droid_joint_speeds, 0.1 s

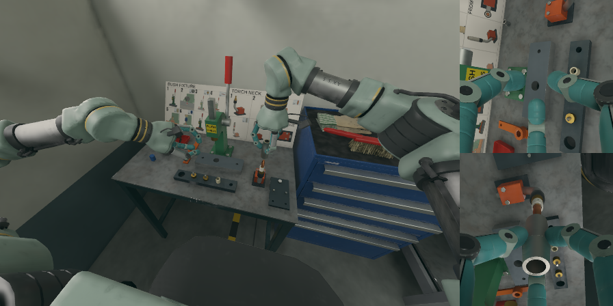R joints 100 10 -83 80 -125 123 69, 526 -1 258, 1 0 -100, -75 67 -1, 20, tips 0 -17 145, 15 9 145, -16 10 146. L joints 104 78 -96 134 -108 53 -108, 456 229 269, 54 -54 -64, -82 -51 -26, 25, tips 0 21 147, 18 -10 146, -18 -10 147. Torso joints 354. Base. Head 14 42. Camera 107 23 595, 72 18 -67, 24 -97 0

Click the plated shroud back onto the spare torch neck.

[-0.14, 0.01, -0.02, 0.07, -0.06, -0.10, 0.09, 0.97, 0.000, 0.000, 0.000, 0.000, 0.000, 0.000, 0.000, 0.000, 0.000, 0.01, 0.00, 0.00, 0.00, 0.01, 0.00, -0.01, 0.82, 0.000, 0.000, 0.000, 0.000, 0.000, 0.000, 0.000, 0.000, 0.000, -0.003, 0.000, 0.000, 0.00, 0.00, 0.00]
